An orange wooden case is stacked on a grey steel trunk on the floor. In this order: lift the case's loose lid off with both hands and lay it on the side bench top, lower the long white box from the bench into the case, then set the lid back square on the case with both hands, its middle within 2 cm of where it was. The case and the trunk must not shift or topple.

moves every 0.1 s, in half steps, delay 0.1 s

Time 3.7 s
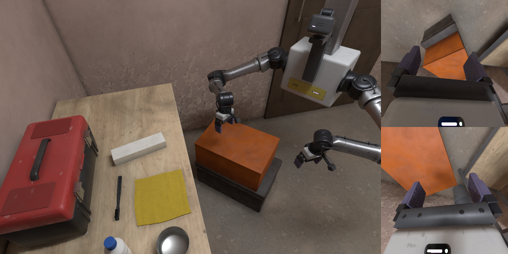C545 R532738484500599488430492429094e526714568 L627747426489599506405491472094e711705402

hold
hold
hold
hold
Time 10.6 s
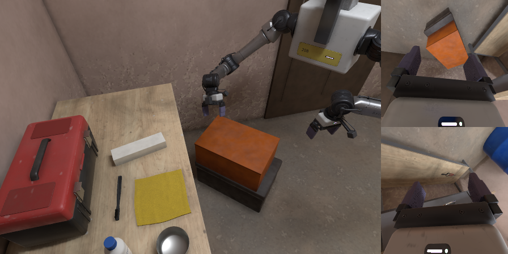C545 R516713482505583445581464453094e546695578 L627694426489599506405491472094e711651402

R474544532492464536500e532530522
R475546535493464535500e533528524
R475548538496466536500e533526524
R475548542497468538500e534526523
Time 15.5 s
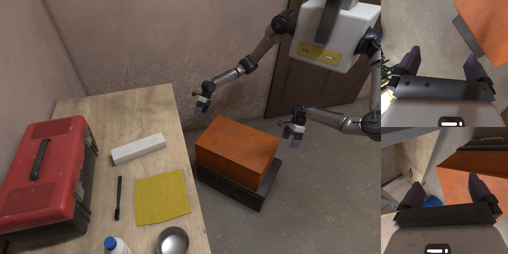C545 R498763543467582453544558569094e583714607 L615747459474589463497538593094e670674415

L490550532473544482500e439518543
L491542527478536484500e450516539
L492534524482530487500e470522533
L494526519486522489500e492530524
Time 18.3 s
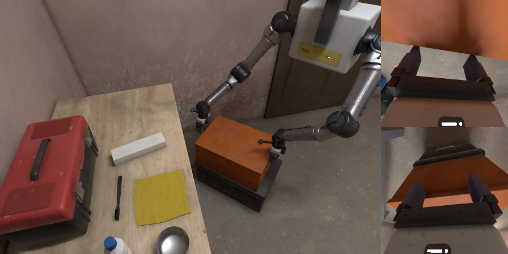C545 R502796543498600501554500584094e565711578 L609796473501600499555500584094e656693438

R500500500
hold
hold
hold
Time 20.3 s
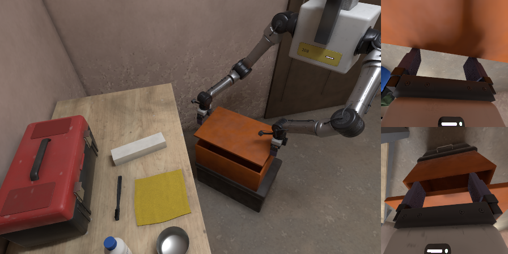C545 R503774544496600504555499583094e569712591 L608776474504600496555501583094e653682429

R511418512 L462404553
R510426515495498494500 L462410558
R510434515e499490525 L462418558
R510442511e501494520 L463426551
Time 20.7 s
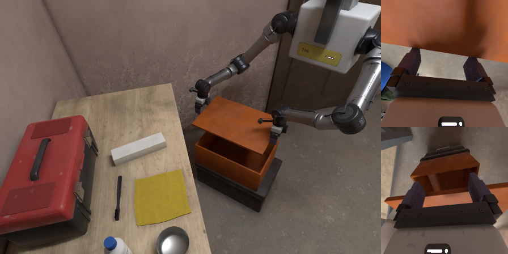C545 R501756550495600504555499584094e566708600 L606757481504600496555501584094e649673426

R512448505 L465434545
R514456502 L466442542
R515464499 L467450540
R516472496 L467456537
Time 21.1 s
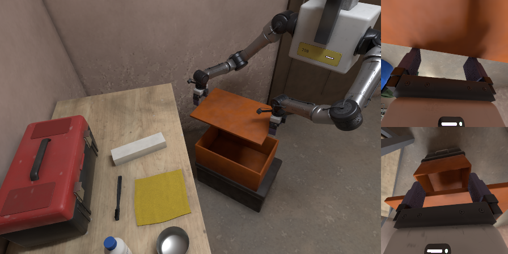C545 R499744556495600504555499584094e564705606 L604745487505600496555501584094e645668427

R518480491 L469464532
R520488487 L471472526
R520494483 L472480524
L473484521
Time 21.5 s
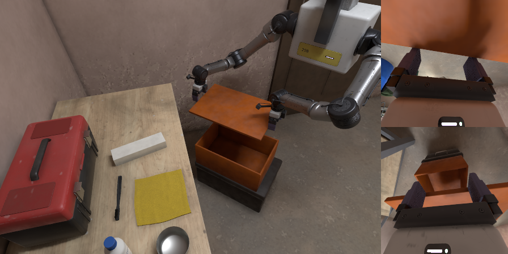C545 R498739559495600504555499584094e563703608 L603740490505600496555501584094e643666428

hold
R523502479
hold
R523498479 L473482518e488490508
R520490478e509498491 L473474518e489482506
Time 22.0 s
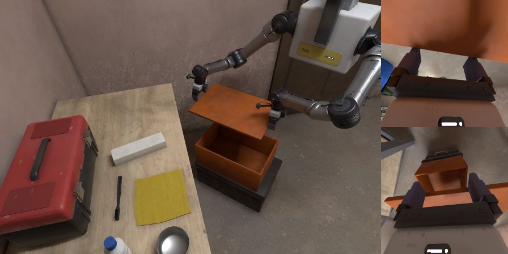C545 R498738559495600504555499584094e563702608 L603740490505600496555501584094e642666428

R520480478e509490491 L472466519e492478506
R520472478e509480491 L472460519e494472505
R521466480e510472493 L472452519e494462505
R521460480e508468494 L472444519e494456505
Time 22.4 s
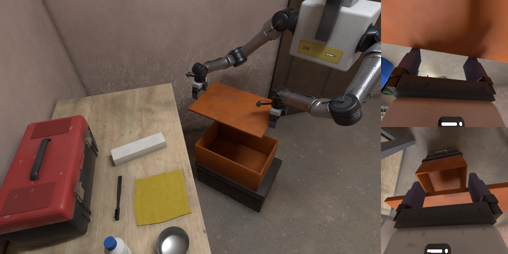C545 R498734559495600504555499584094e563698608 L603736490505600496555501584094e642661428

R521452480e506466495 L473436518e493454504
R522450477e504466495 L473434518e493454504
R520456478e506468495 L473442518e493458504
R521466480e508470494 L472452519e492462506
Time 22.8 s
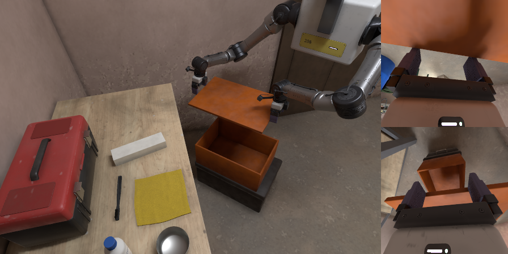C545 R498723559495600504555499584094e563689608 L603725490505600496555501584094e642651427

R521466480e510470493 L474452520e493462508
R523462479e508468494 L474448520e494460505
R523460479e508468494 L473444518e494458505
R521462480e508468494 L472446519e494458505
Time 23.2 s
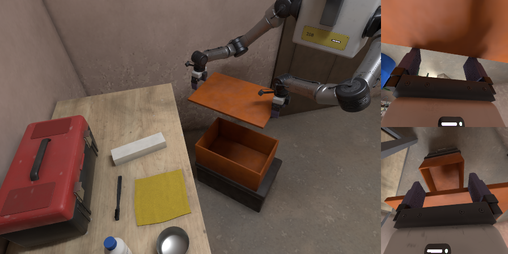C545 R498714559495600504555499584094e563680608 L603716490505600496555501584094e642642427

R521462480e508468494 L472446519e494458505
R523462479e508468494 L473448518e494460505
R523460479e508468494 L473446518e494458505
R523462479e508468494 L473446518e494460505
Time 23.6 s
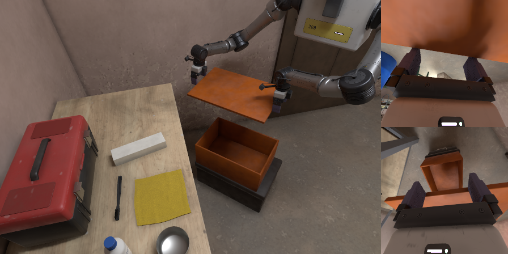C545 R498705559495600504555499584094e563671608 L603707490505600496555501584094e642633427

R521464480e509470491 L472448519e494460505
R521462480e507470492 L472448519e492460506
R523462479e508468494 L473448518e494460505
R522460477e508468494 L473446518e494458505
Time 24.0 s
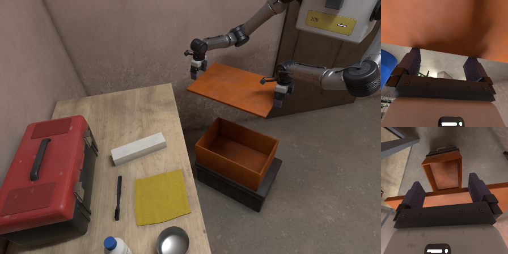C545 R498696559495600504555499584094e563662608 L603698490505600496555501584094e642624427

R523460479e507468492 L473446518e494458505
R521460480e508468494 L472444519e492458506
R521462480e508468494 L473446521e492458506
R521464480e508468494 L474448520e494460505
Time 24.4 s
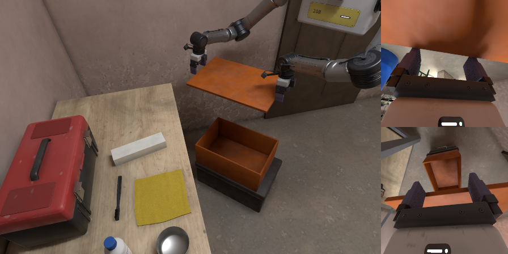C545 R498687559495600504555499584094e563653608 L603689490505600496555501584094e642615427

R523464479e508468494 L473448518e494460505
R523462479e508468494 L473446518e494460505
R521462480e507468492 L473446518e494458505
R521460480e507468492 L472446519e494458505
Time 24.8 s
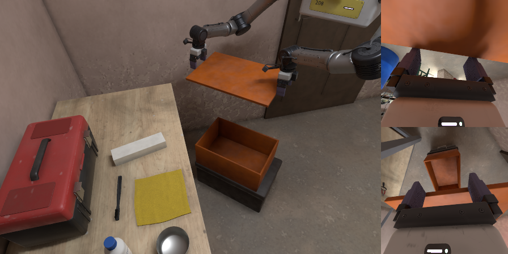C545 R498678559495600504555499584094e563644608 L603680490505600496555501584094e642606427

R521462480e507468492 L473448518e492458506
R523466479e508470494 L473452518e495462507
R523474479e510472493 L473458518e495466507
R523482479e509482491 L473468518e493476508
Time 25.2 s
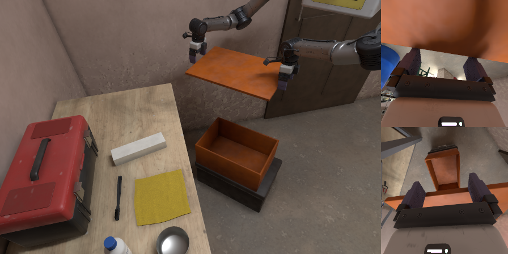C545 R498670559495600504555499584094e563635608 L603672490505600496555501584094e642597427

Re509494491 L474478520e493486508
L474484520e494496505
R521500480
hold
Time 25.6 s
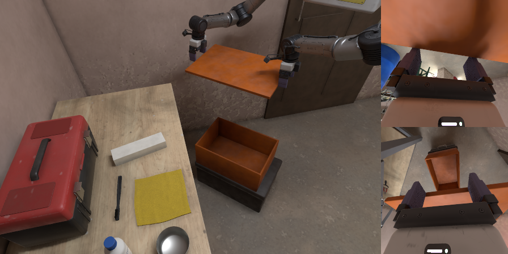C545 R498667559495600504555499584094e564632608 L603669490505600496555501584094e642594428

hold
hold
hold
B501499500
B505497499
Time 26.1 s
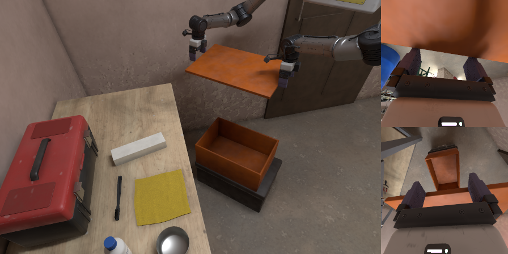C545 R498667559495600504555499584094e563632608 L603669490505600496555501584094e642594428

R520500478 B512492499
B518487498
B524483497
B530479496
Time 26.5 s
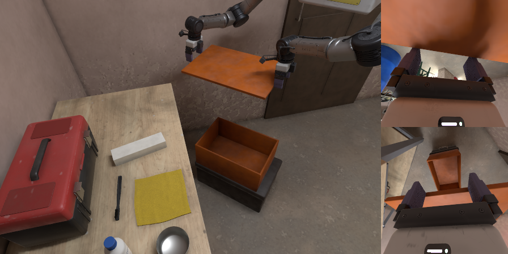C545 R491667559495600504555499583094e558632607 L596669489505600496555501583094e636594427

B536476496
B541473495
B545469495
B549466494
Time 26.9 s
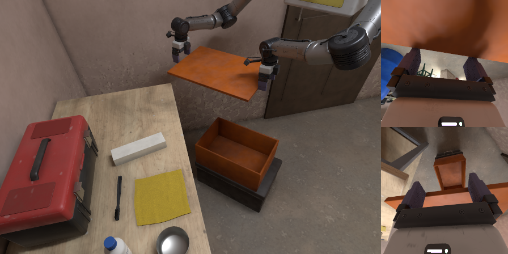C545 R472667557495600504556499583094e541632605 L576669486505600496556501583094e617594423

B552465494
B555464494
B557463494
B558462493
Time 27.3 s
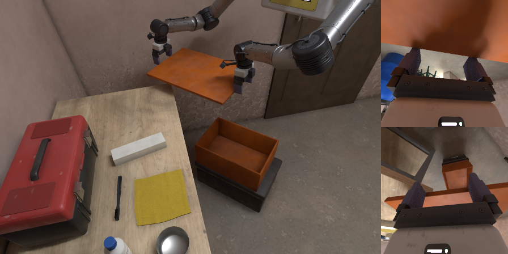C545 R445667554495600504558499582094e515632601 L547669482505600496558501582094e588594418

B559462493
L473486521 B559463493
B558464493
B557465493
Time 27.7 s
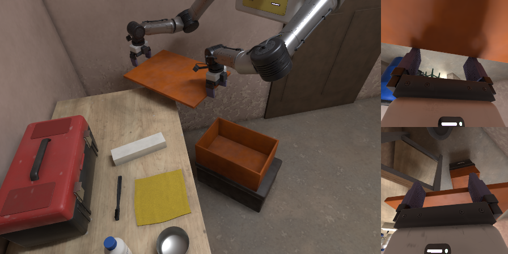C545 R415667552495600504560499580094e486632597 L516669477505600495560501580094e555594413

B554467494
B551469495
B547471495
B543474495
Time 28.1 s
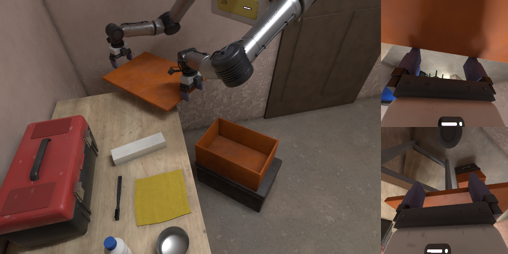C545 R388667549496600505561499579094e460632593 L487669473505600495561501579094e525594408

B538478495
B533481496
B527485497
B521488498
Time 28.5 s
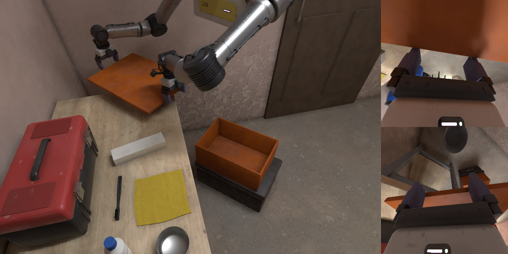C545 R370667548496600505562499578094e441632591 L468669470505600495562501578094e504594404

B514492499
B507496499
hold
hold
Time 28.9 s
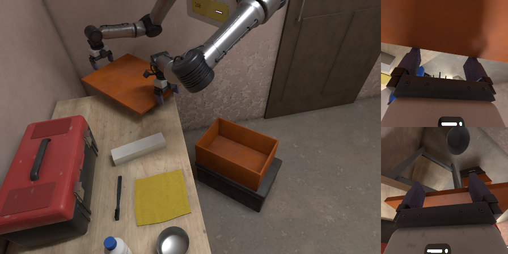C545 R364667547496600505562499578094e434632590 L462669469504600495562501578094e495594403

hold
hold
hold
hold
